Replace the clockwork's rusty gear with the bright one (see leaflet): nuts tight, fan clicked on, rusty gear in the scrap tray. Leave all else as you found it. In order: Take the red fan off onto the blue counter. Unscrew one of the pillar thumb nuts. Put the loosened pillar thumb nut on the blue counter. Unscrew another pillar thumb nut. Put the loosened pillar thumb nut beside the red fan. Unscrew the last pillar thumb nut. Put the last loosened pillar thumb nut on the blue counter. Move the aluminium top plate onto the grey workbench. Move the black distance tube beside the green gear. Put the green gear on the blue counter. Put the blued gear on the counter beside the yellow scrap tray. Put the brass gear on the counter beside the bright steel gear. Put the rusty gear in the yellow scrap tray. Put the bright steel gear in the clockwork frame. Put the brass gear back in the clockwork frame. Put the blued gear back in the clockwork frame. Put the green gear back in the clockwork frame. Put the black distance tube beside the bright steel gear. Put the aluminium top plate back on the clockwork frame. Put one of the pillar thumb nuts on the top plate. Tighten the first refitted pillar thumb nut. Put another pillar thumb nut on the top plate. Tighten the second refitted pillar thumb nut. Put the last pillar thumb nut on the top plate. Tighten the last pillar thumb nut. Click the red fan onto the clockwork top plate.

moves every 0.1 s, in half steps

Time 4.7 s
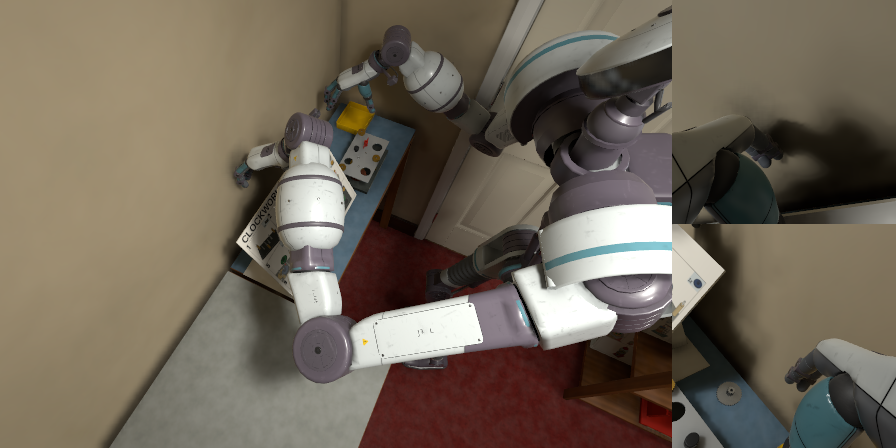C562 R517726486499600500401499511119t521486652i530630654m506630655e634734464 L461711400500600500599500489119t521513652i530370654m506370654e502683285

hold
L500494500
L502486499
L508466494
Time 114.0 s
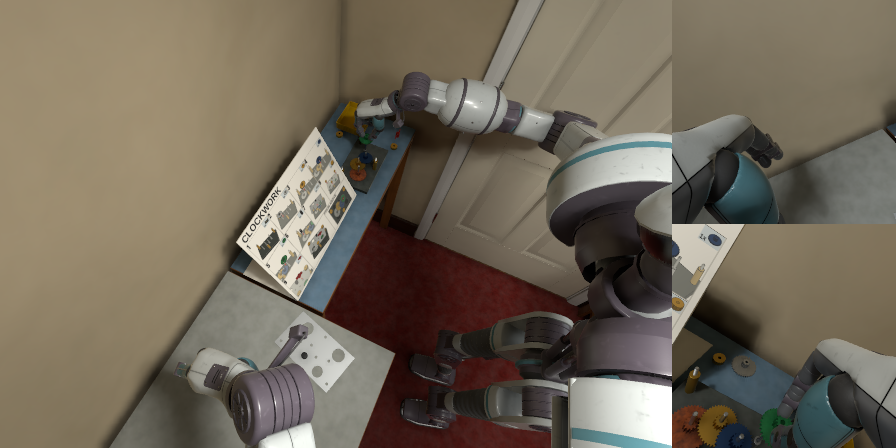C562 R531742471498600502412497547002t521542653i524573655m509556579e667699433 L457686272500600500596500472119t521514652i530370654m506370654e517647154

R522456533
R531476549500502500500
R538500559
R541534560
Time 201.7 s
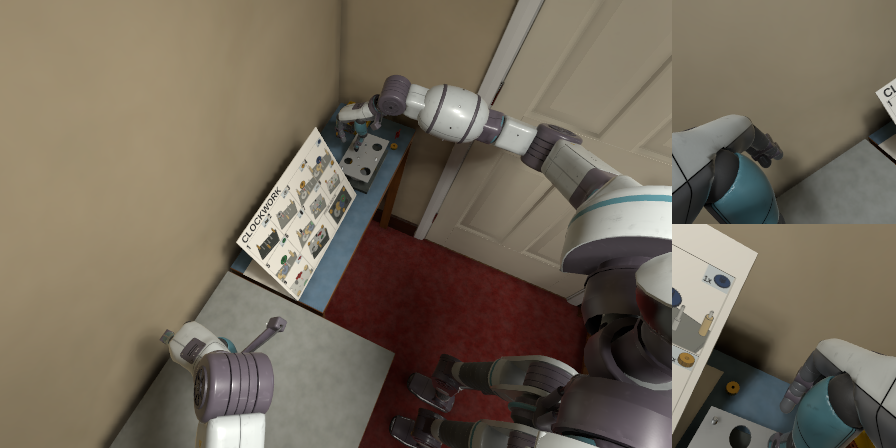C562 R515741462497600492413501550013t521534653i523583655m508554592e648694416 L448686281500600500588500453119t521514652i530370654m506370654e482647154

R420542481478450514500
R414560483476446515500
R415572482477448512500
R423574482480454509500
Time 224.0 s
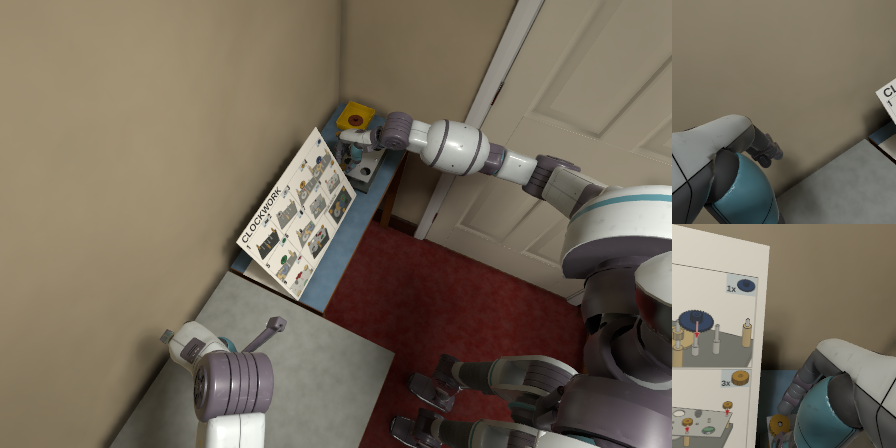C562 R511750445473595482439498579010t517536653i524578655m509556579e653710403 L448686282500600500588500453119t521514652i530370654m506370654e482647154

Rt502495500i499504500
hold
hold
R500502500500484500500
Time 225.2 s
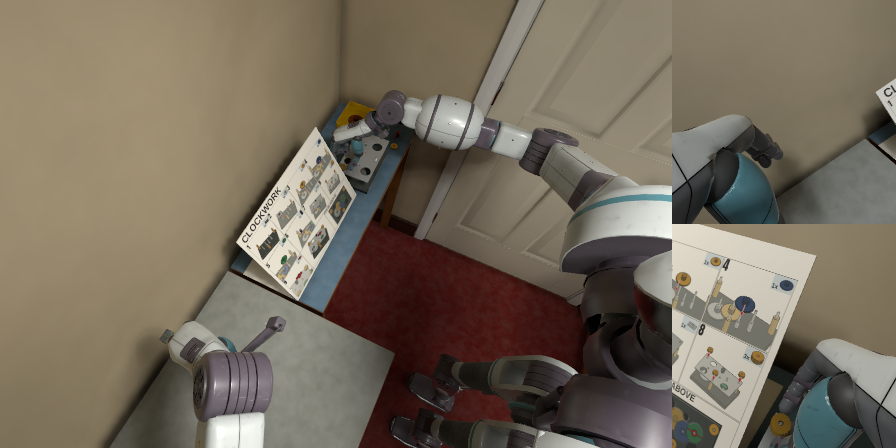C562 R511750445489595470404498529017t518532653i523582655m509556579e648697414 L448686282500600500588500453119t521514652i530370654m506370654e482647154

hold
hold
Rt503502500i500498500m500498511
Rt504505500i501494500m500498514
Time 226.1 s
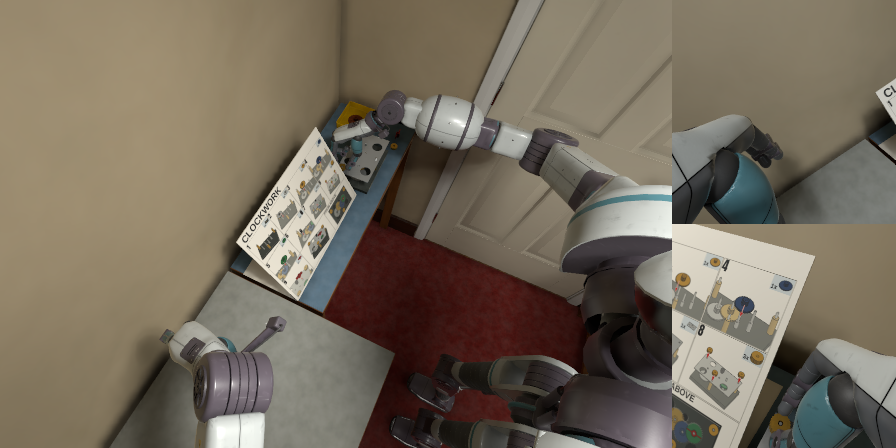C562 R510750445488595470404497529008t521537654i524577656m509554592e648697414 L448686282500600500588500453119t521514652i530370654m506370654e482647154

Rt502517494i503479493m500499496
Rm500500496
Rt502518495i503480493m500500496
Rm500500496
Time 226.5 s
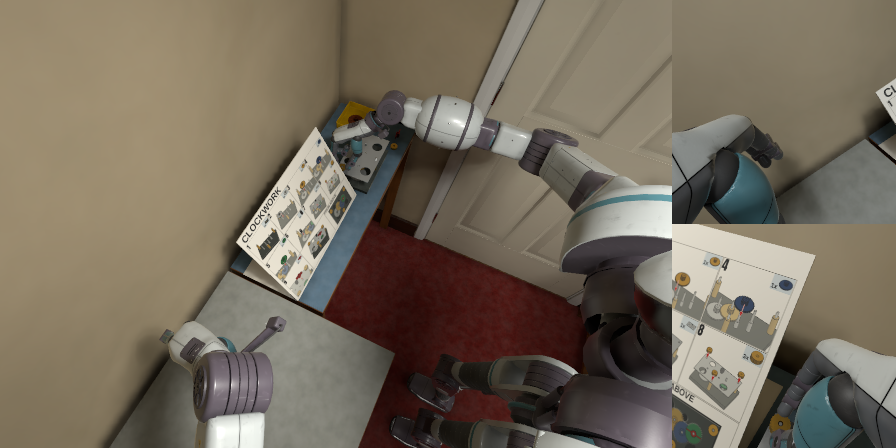C562 R510750445488595470404497529006t521538653i524575655m509554588e648697414 L448686282500600500588500453119t521514652i530370654m506370654e482647154

Rm500500496
hold
Rm500500496
R502500499500518500500
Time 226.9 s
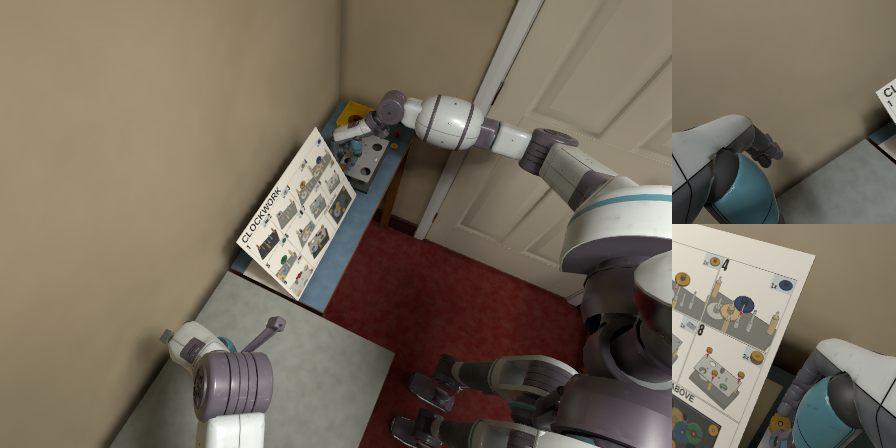C562 R510750445488595470405497530006t521538653i524575655m509554582e648697414 L448686282500600500588500453119t521514652i530370654m506370654e482647154

R504500498500542500500m500500496
R505500497500554500500
R505500497500556500500m500501498
R504500500501538502500
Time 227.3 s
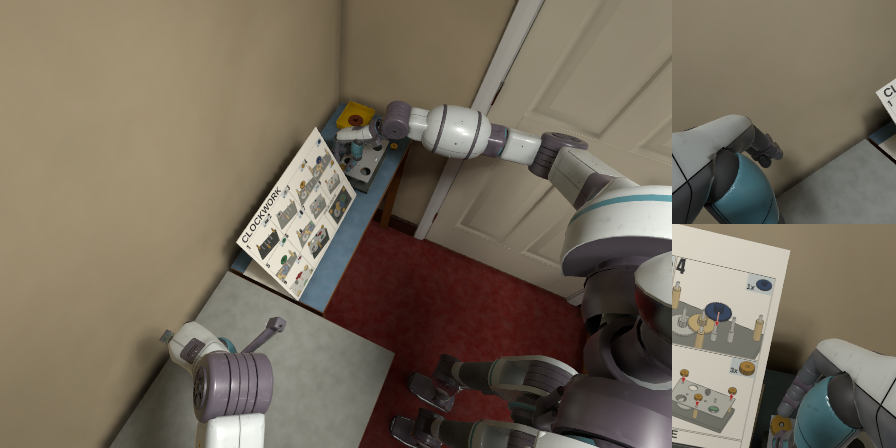C562 R510750445478594475422498562006t517538653i524575655m509555579e654698412 L448686281500600500588500453119t521514652i530370654m506370654e482647154

R503502501503516501500
Rt508517495m500501500
hold
hold
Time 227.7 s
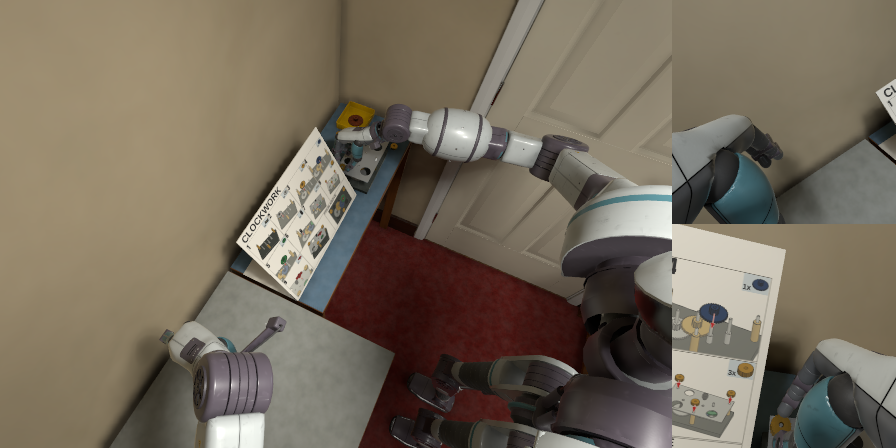C562 R511750445477595477424497565007t517538652i524575655m509556579e655699411 L448686282500600500588500453119t521514652i530370654m506370654e482647154

R502502499500516500500
R504502498500530500500
R504500498500524500500
Rt509518496i503481494
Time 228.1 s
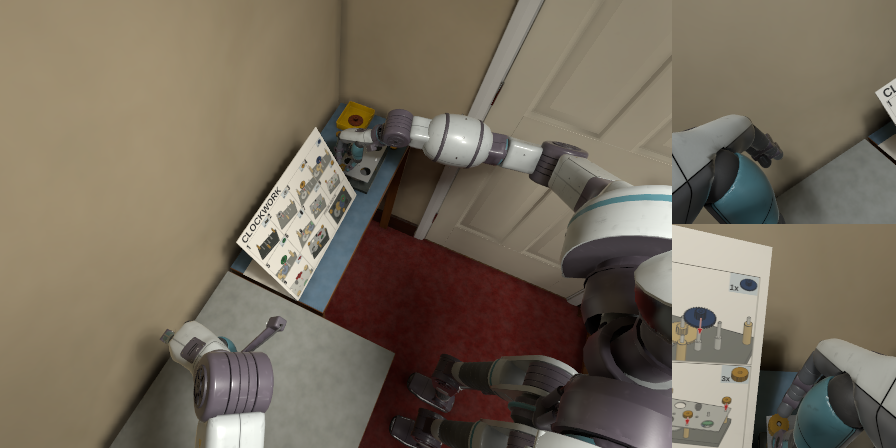C562 R511750445473594480434497575006t518539652i524575655m509556579e656702409 L448686282500600500588500453119t521514652i530370654m506370654e482647154

hold
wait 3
Rt504509498i501491497
Rt500499500i500499500
Ri500501500
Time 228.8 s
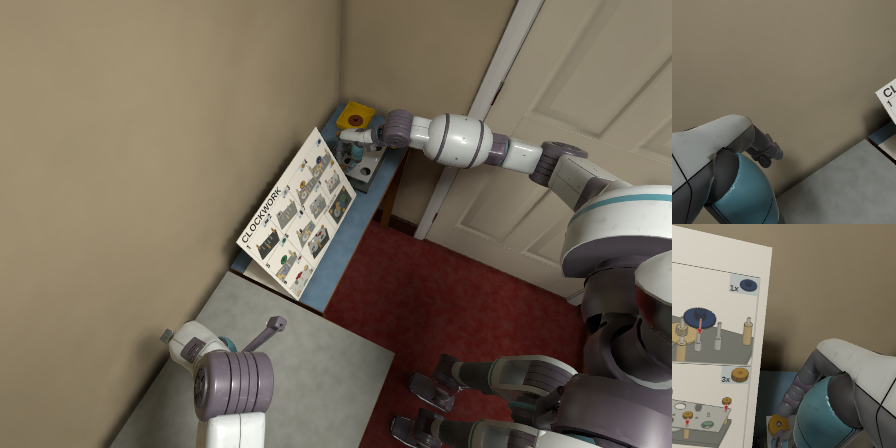C562 R511750445473594481434497575008t517537653i523576656m509556579e656703409 L448686282500600500588500453119t521514652i530370654m506370654e482647154

hold
Rt501499500
Ri500500499
Rt502495500i500504499m500500501
Rt503495500i499507499m500501504
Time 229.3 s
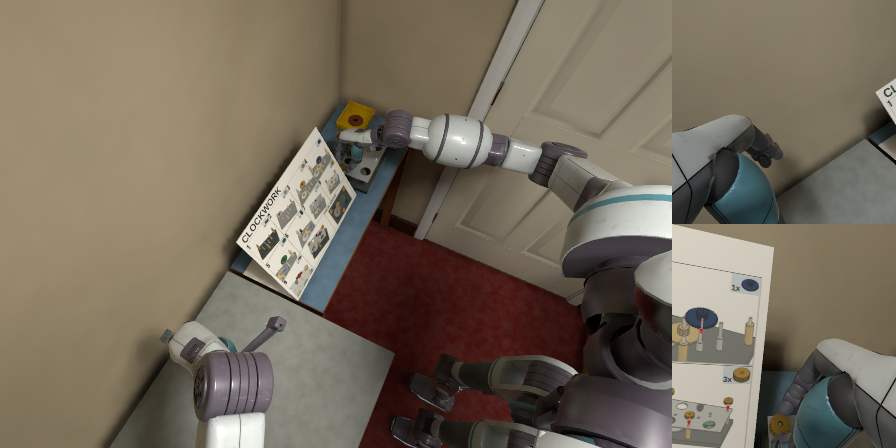C562 R511750445474594481434497575011t518535653i523578655m509556579e655703408 L448686282500600500588500453119t521514652i530370654m506370654e482647154

Rt504495500m500499508
Rt502499500i499502500m500496507
R501488502t501502500i500499500m500499507
R501464502t500503500m499500506
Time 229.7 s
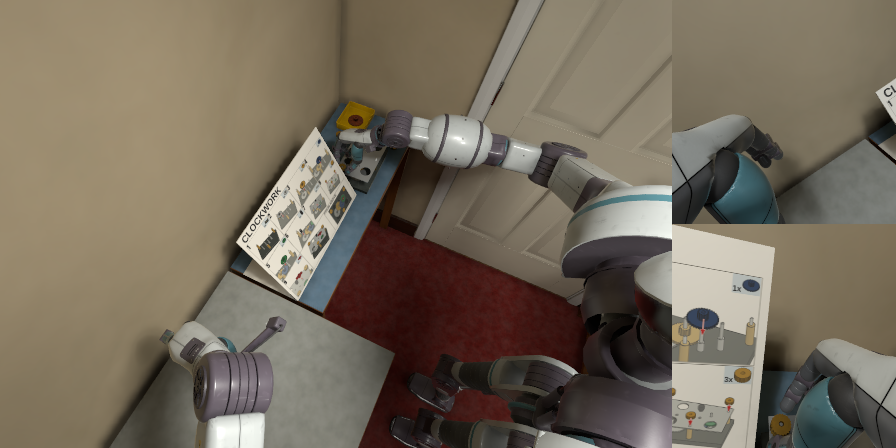C562 R511749445474594480434497575016t521532653i523583655m509553588e655703409 L448686282500600500588500453119t521514652i530370654m506370654e482647154

R506434506501498497500
R512412510501494497500m500500503
R523404517503492496500
R535408527504488495500
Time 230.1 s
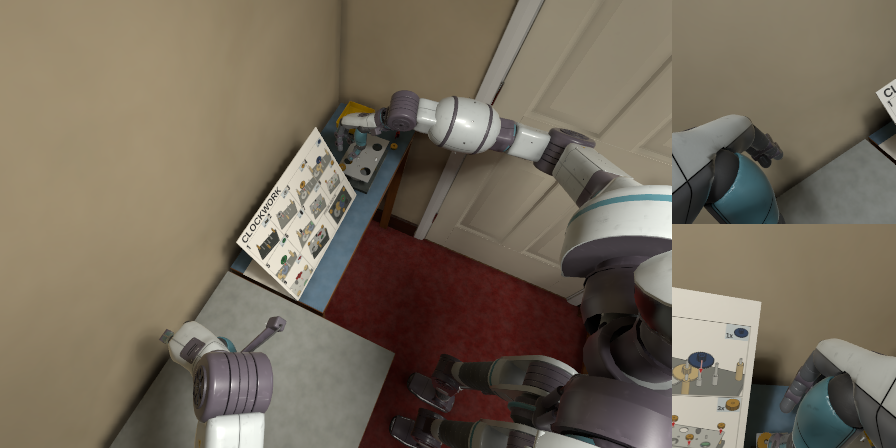C562 R514732447476595481432497573014t521534653i523583655m509554593e658694414 L448686282500600500588500453119t521514652i530370654m506370654e482647154

R548420540505484493500
R563436550509478491500
R572458559510476490500
R579482562510474490500
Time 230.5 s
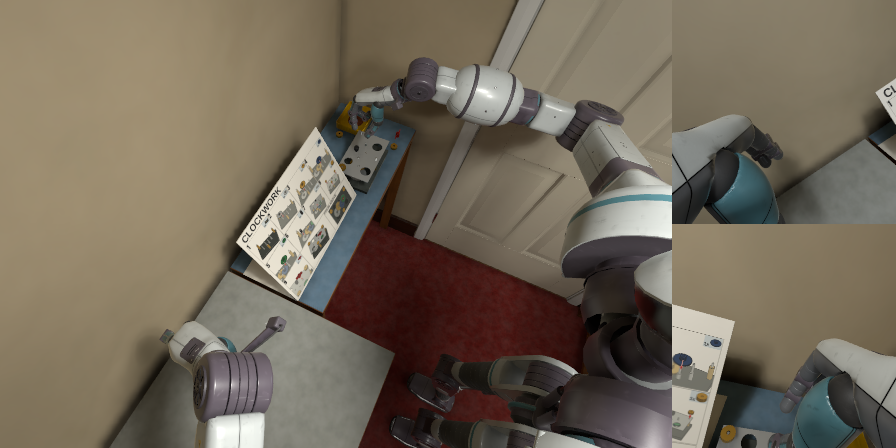C562 R527718457484598485422497562014t521534653i523583655m509554593e667676420 L448686282500600500588500453119t521514652i530370654m506370654e482647154

R579504562511474492500
R576522562511474492500
R574542558511476492500e534468496
R569558554511478494500
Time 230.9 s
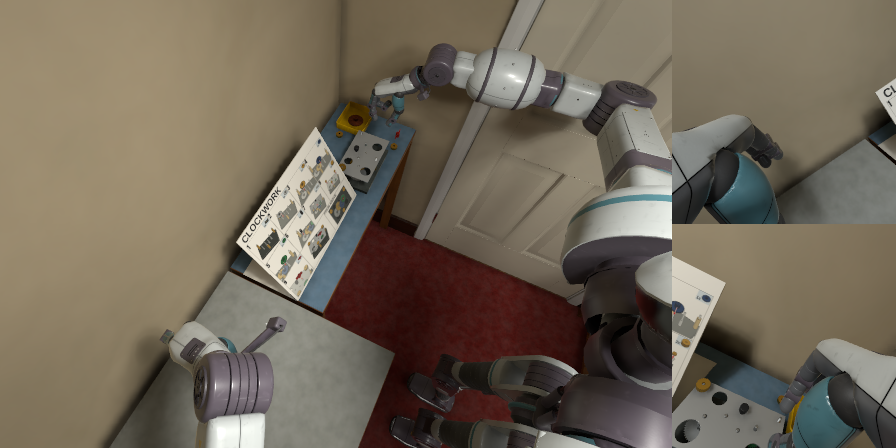C562 R543723470493599492411497546014t521534653i523583655m509554593e676664421 L448686282500600500588500453119t521514652i530370654m506370654e482647154

R561570547511482494500
R553580540509484495500
R543588534507486496500
R536596526507488496500
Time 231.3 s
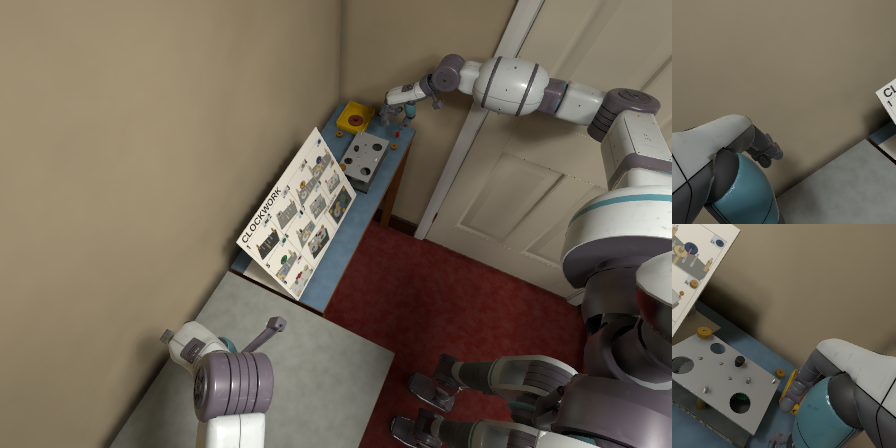C562 R554737479496600497406497535014t521534653i523583655m509554593e679669418 L448686282500600500588500453119t521514652i530370654m506370654e482647154

R526594518505492497500
R517590511504496498500
R508570507504498500500
R504542503
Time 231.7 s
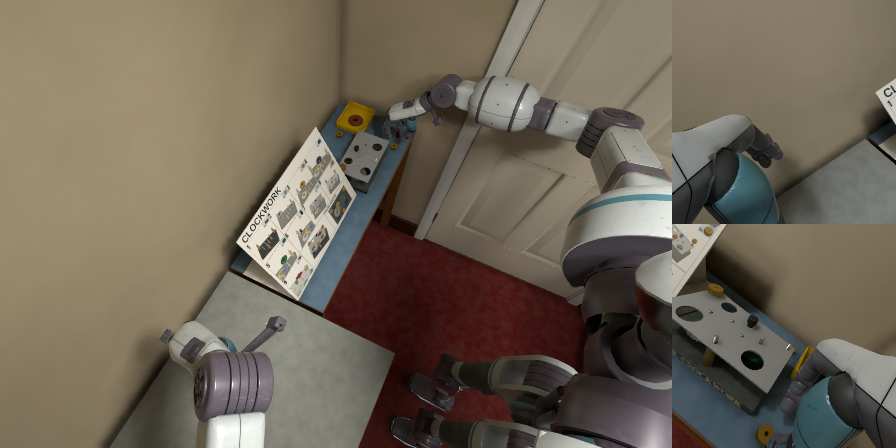C562 R559757482498600500405498530014t521534653i523583655m509554593e677679414 L448686282500600500588500453119t521514652i530370654m506370654e482647154

R501522502
R500518500
R499514498
R500506500
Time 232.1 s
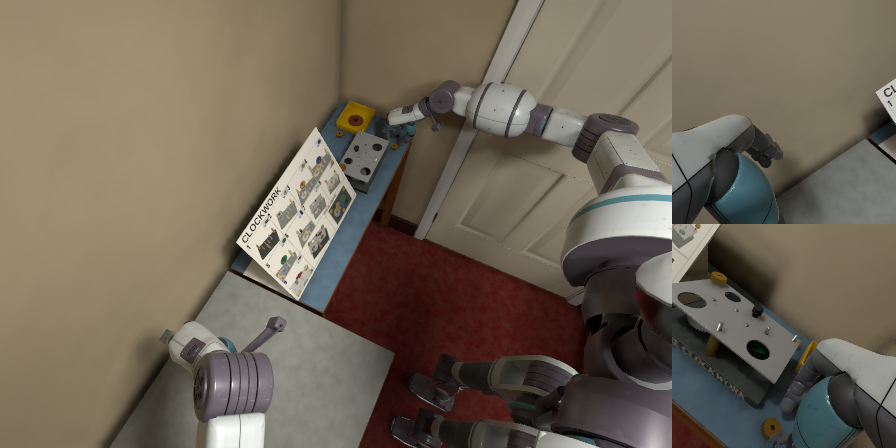C562 R559762483497600501405497530014t521534653i523583655m509554593e676682413 L448686282500600500588500453119t521514652i530370654m506370654e482647154

hold
hold
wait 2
R497512499
R497526499
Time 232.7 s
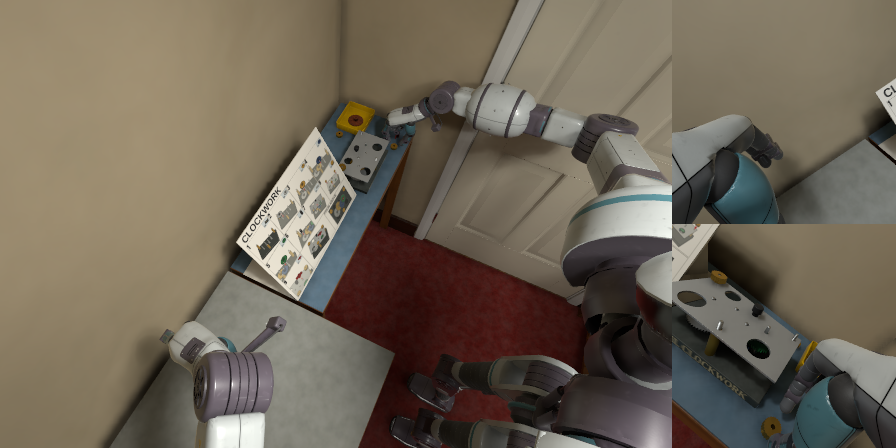C562 R559763483497600501405497530014t521534653i523583655m509554593e676683413 L448686282500600500588500453119t521514652i530370654m506370654e482647154

R499530498
R500520500
R500510500
hold
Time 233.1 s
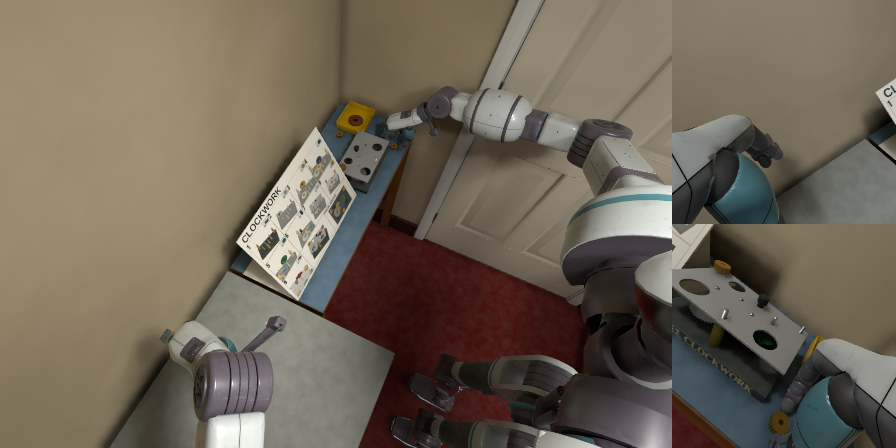C562 R559768483497600501405497530014t521534653i523583655m509554593e675686412 L448686282500600500588500453119t521514652i530370654m506370654e482647154

hold
hold
R498502501
Rt500504500i500496500
hold
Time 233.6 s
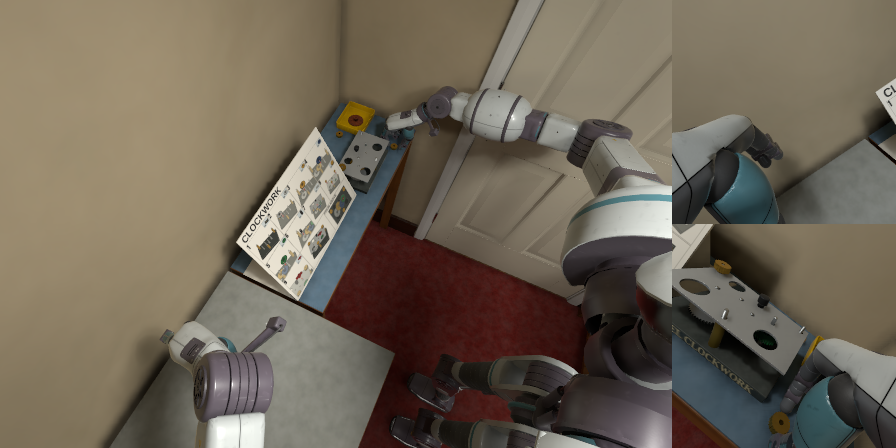C562 R559768483498600501405497530013t521534653i523582655m509554593e674686412 L448686282500600500588500453119t521514652i530370654m506370654e482647154

R500502500i500496500
Rt500504500i500496500
Rt500504500i500501500
Rt500502499i500498499
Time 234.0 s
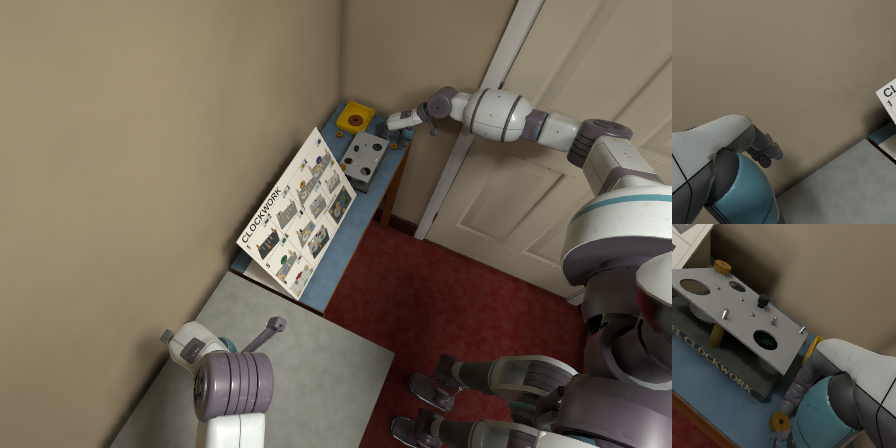C562 R559767483498600501405497530009t521537654i523579655m509554593e674686412 L448686282500600500588500453119t521514652i530370654m506370654e482647154

Rt501507498i501494498m500500497
Rt502510497i502489497m500499496
Rt502511497m500499496
Rm500500496
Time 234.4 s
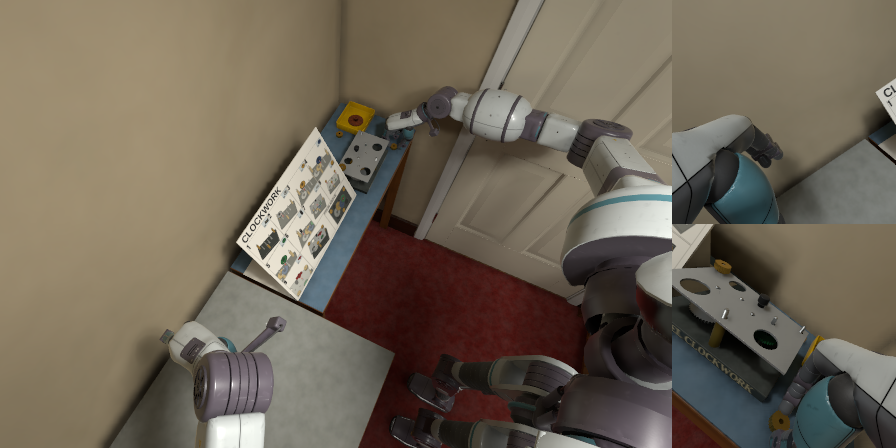C562 R559768483498600501405498530007t521538653i524577654m509553589e674686412 L448686282500600500588500453119t521514652i530370654m506370654e482647154

Rm500500496
Rm500500496
Rm500500496
hold
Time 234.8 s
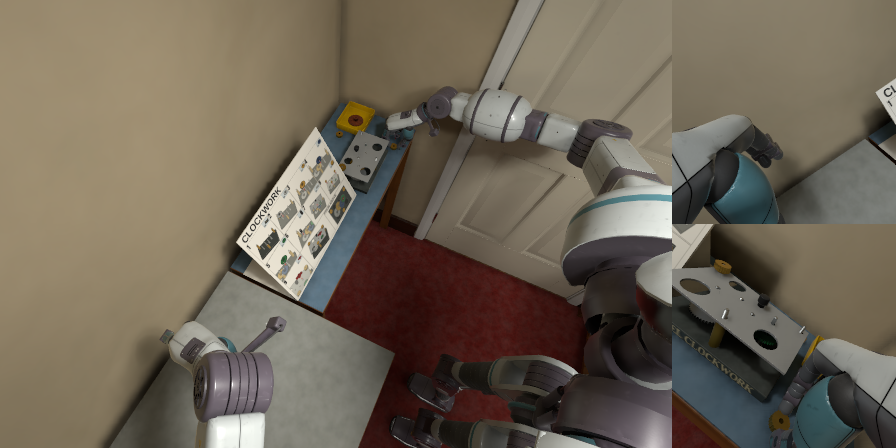C562 R559768483498600501405497530006t521538653i524577654m509554584e674686412 L448686282500600500588500453119t521514652i530370654m506370654e482647154

R500498500m500500496
R500482500
R497460499500498500500
R494428494500494500500m500502498
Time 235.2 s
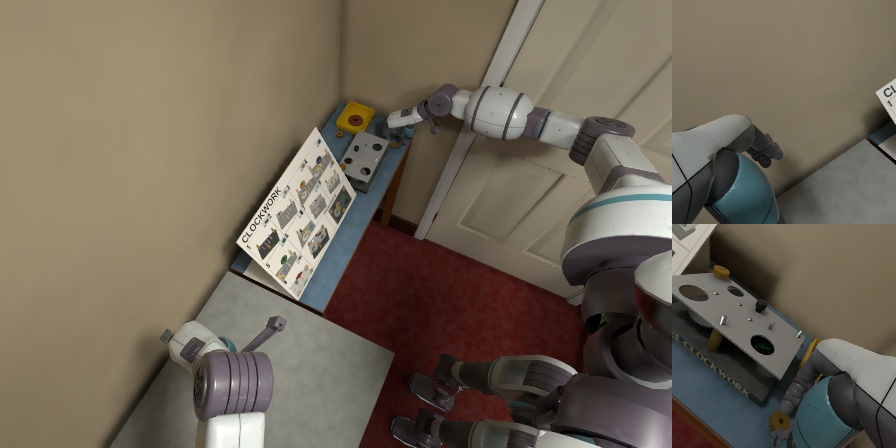C562 R559765483498600501405497530006t521538653i524577654m509554580e676683413 L448686282500600500588500453119t521514652i530370654m506370654e482647154

R489410483500490500500
R477404465498480501500
R464414449497468499500
R452438431497456499500
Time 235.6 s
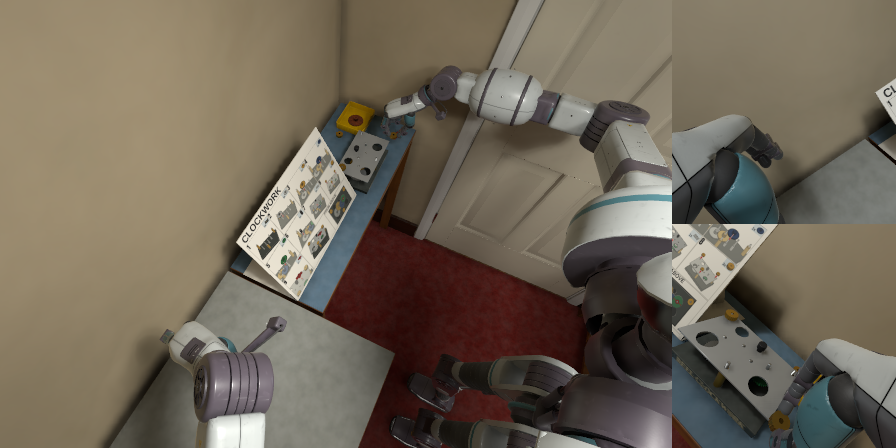C562 R554745476497600501401497515007t521538653i524577654m509556579e677674417 L448686282500600500588500453119t521514652i530370654m506370654e482647154

R442462420497448499500
R439494415497446499500
R443514422498450501500
R460528442498464501500
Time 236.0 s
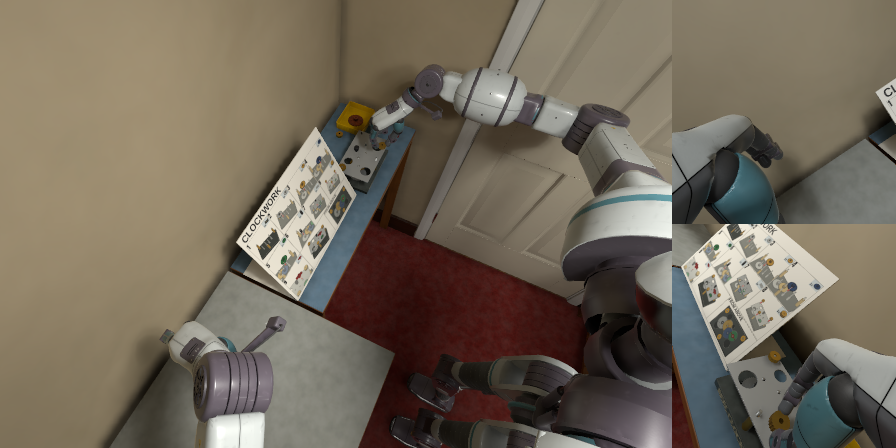C562 R542742459498600500402498478007t521538653i524577654m509556579e668680418 L448686282500600500588500453119t521514652i530370654m506370654e482647154

R479530468498480501500
R491520487
R498508496497496499500
hold
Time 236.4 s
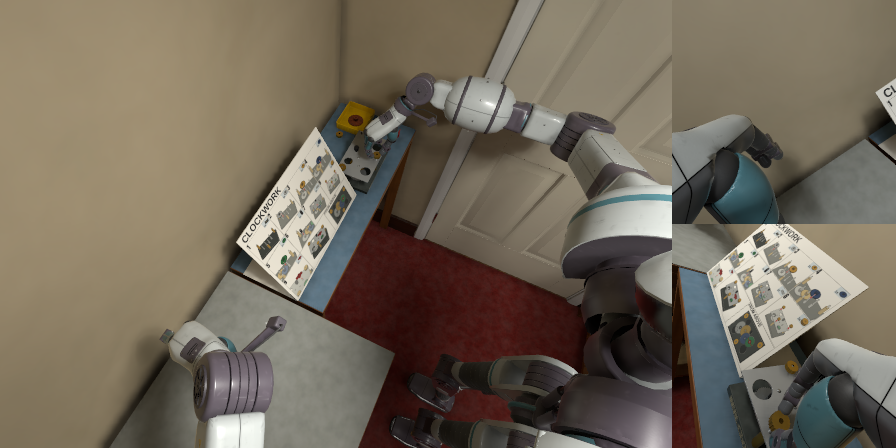C562 R539746454497600500405497470007t521538653i524577654m509556579e664685417 L448686282500600500588500453119t521514652i530370654m506370654e482647154

R500500500
hold
hold
hold
R499502503
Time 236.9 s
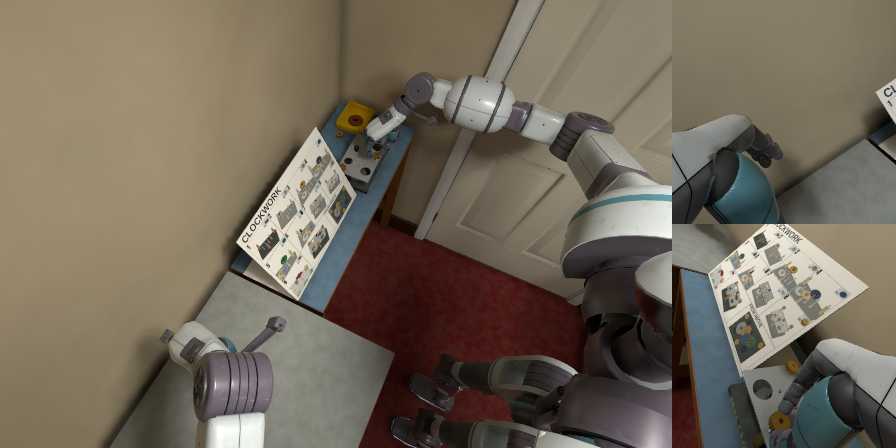C562 R539746454498600499405498469007t521538653i524577654m509556579e664685417 L448686282500600500588500453119t521514652i530370654m506370654e482647154

hold
R498506501499500498500
R500510500
R500512500
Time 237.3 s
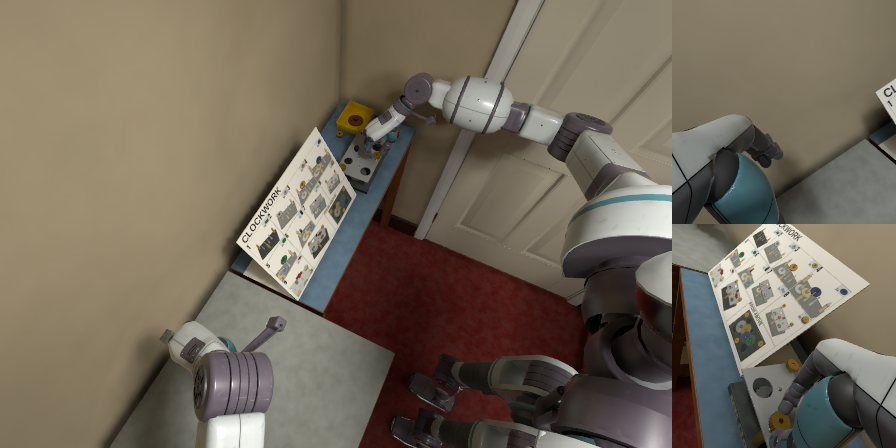C562 R539747455498600498405498469007t521538653i524577654m509556579e663686417 L448686282500600500588500453119t521514652i530370654m506370654e482647154

R500512500500504500500
R502510499500530500500
R502508499502556499500
R504504498502566499500
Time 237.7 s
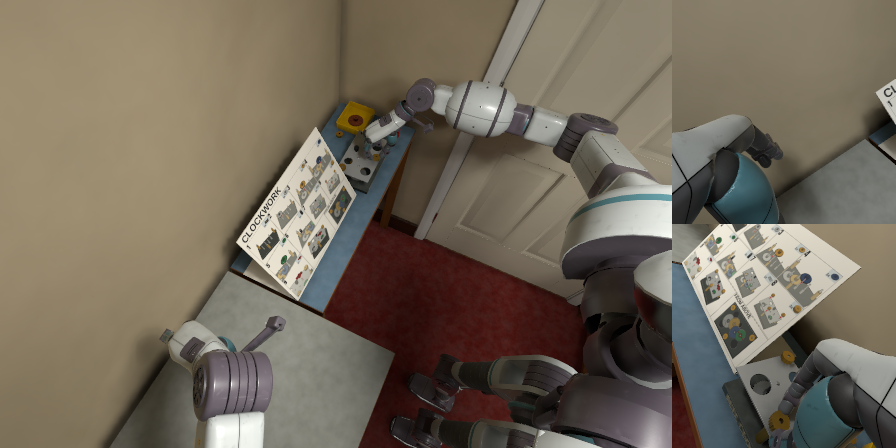C562 R539749455499600498401499483007t521538652i524577654m509556579e667684416 L447686282500600500588500453119t521514652i530370654m506370654e482647154

R502500499501564502500e540506481
R499500498502542504500
R500500500502518504500
hold
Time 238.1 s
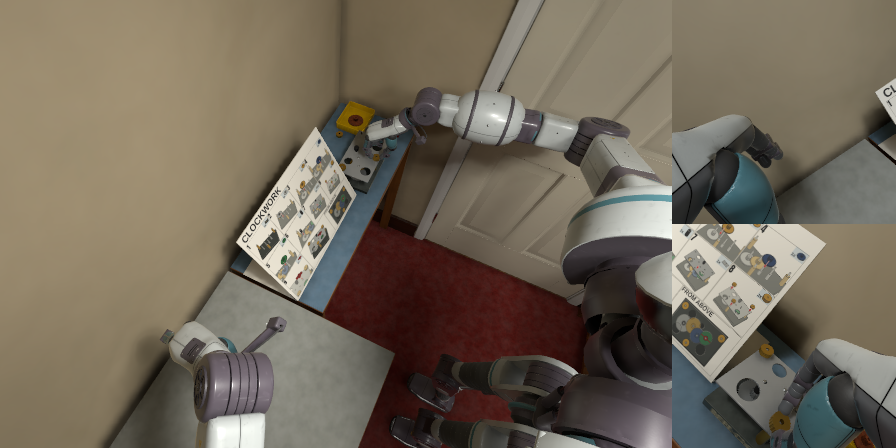C562 R539749455497600499402497520007t520539652i524577654m509556579e673685413 L448686282500600500588500453119t521514652i530370654m506370654e482647154

Rt505510498
hold
hold
Rt501506499i500495499
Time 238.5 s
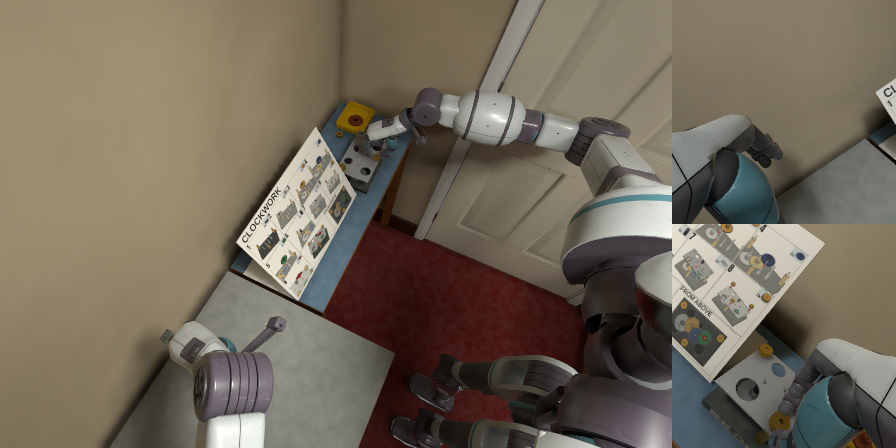C562 R539749455497600500402497520007t521538653i524577654m509556579e673685413 L448686282500600500588500453119t521514652i530370654m506370654e482647154

Rt499501500i500499500
Rt499500500i500501500
Rt500499500
R500502500i500501500
hold
R510500506500500496500
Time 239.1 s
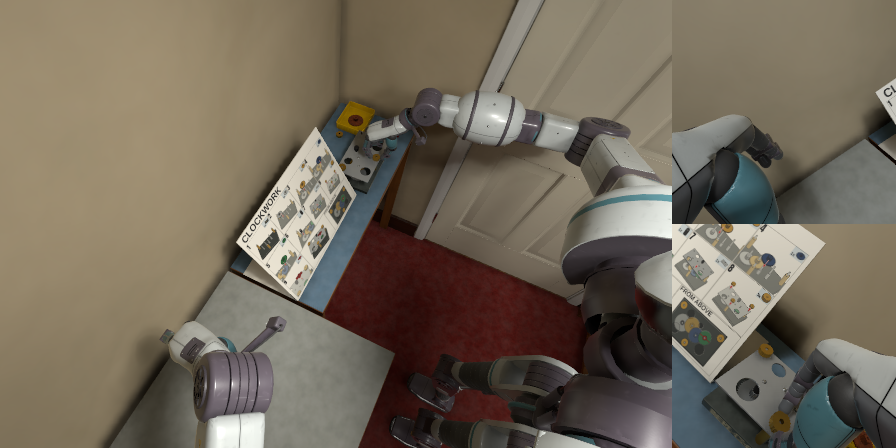C562 R540750455497600500402497520011t520536653i524579654m509556579e673685413 L448686282500600500588500453119t521514652i530370654m506370654e482647154

R528496519500500491500t501500499
R541494521500500491500
R545498508499500494500
R536500487i501494498e529480496
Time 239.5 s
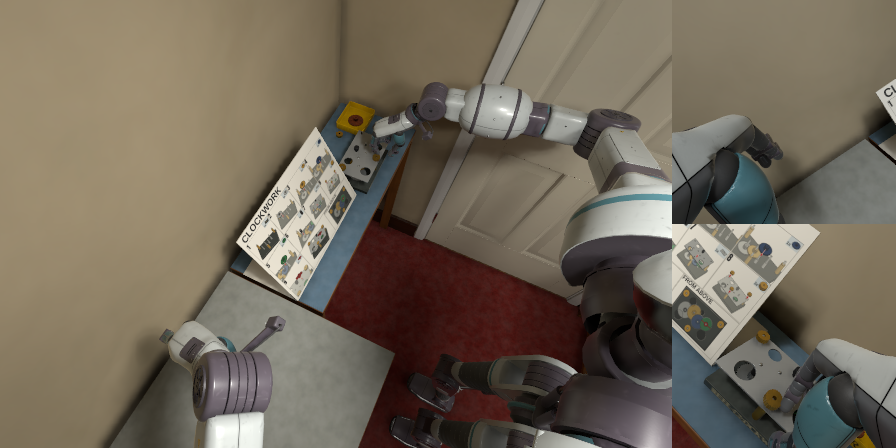C562 R547749458502600499402502521012t521536652i523582655m509556579e676680415 L447686282500600500588500453119t521514652i530370654m506370654e482647154

R521500466i501494498
R502500456i501495498
R484502457i501498500
R470502469
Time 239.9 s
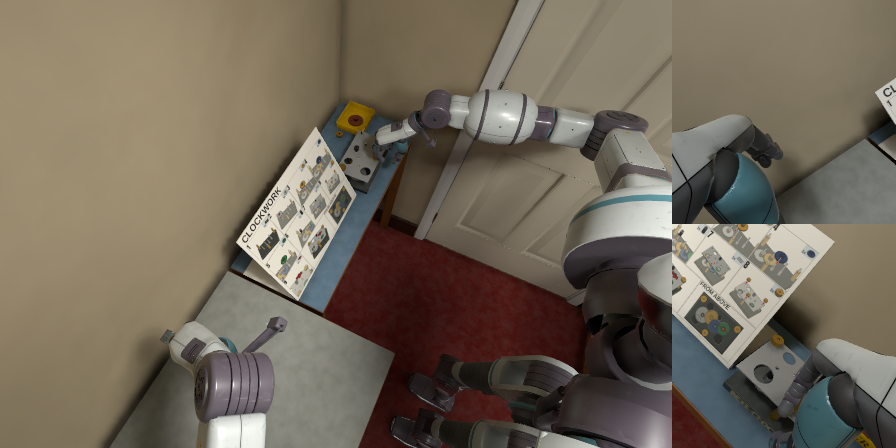C562 R547749449502600499402502521009t521536652i525575653m509556579e679679413 L448686281500600500588500453119t521514652i530370654m506370654e482647154

R463500490i500503501
R468502512t500499501i499503501m500499503
R481500533i499506502m500499506
R498500544i498507502
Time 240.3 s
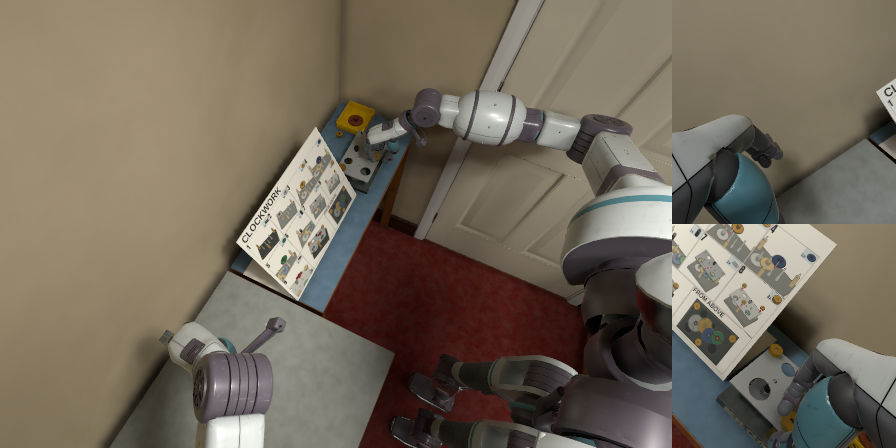C562 R541748452502600499402503520012t521535653i525581655m509554583e673684414 L447686281500600500588500453119t521514652i530370654m506370654e482647154

R520502550i498506501
R535506536i498499499
R542504514i500495499
R536500487i500494499
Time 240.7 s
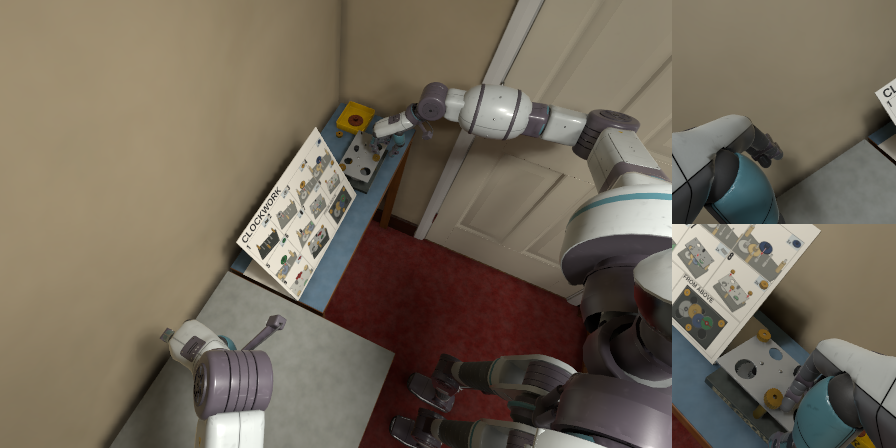C562 R548749458502600499402503521013t521535653i523583655m509555585e676680415 L448686282500600500588500453119t521514652i530370654m506370654e482647154

R521498466i500495499
R502500456
R481502456i500499500
R467502472
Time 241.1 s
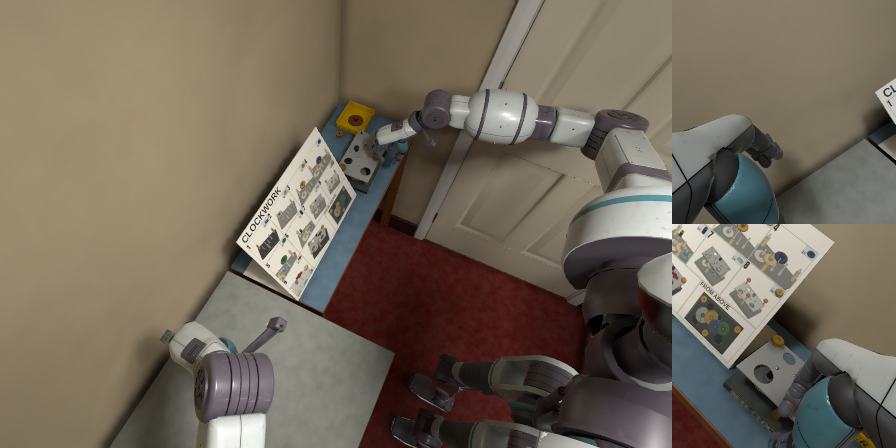C562 R547749449502600499402502521010t521535653i524576653m509555585e680679413 L448686281500600500588500453119t521514652i530370654m506370654e482647154

R461502491i499503501
R466502513i499506502
R479502534i499508502
R498500547i499509502
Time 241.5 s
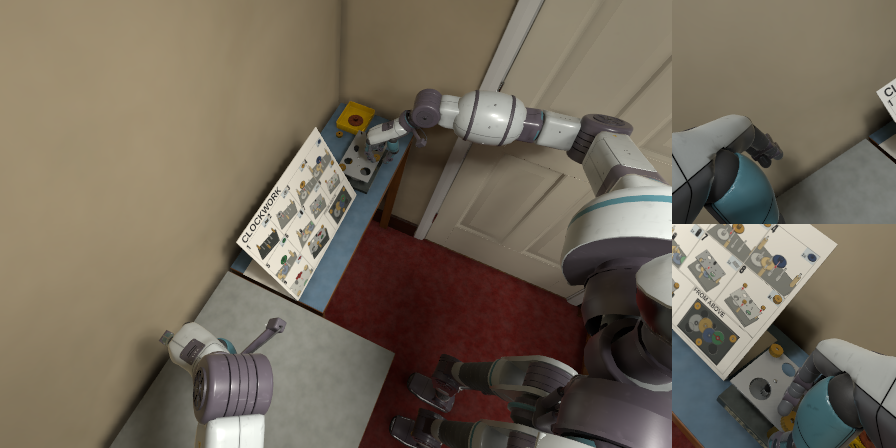C562 R541749451502600499402503520012t521535653i524581655m509555585e673683414 L447686281500600500588500453119t521514652i530370654m506370654e482647154

R518502551i498507501
R533504537
R541502512i499496499
R534498487i500495499
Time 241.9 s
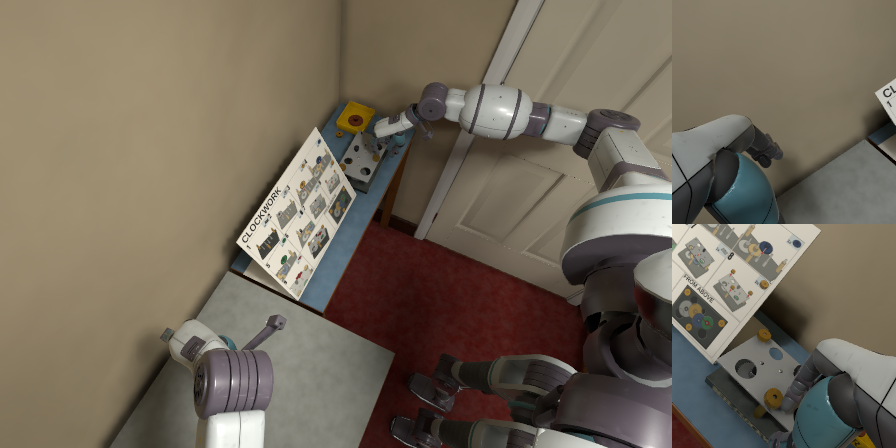C562 R548749458502600499402502521014t521535653i522585655m509555585e676680415 L448686282500600500588500453119t521514652i530370654m506370654e482647154

R521498466i500495499
R501500459i500496499
R481502456i500497500
R468502470
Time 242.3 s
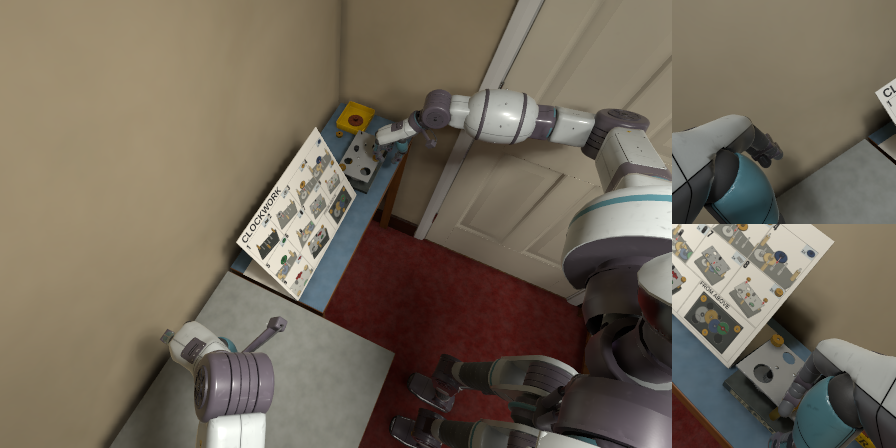C562 R548749450502600500402502521010t521535653i524576654m509555585e680678414 L448686282500600500588500453119t521514652i530370654m506370654e482647154

R460502489i499503501
R465500514i499505501
R479500534
R499500546i499507501
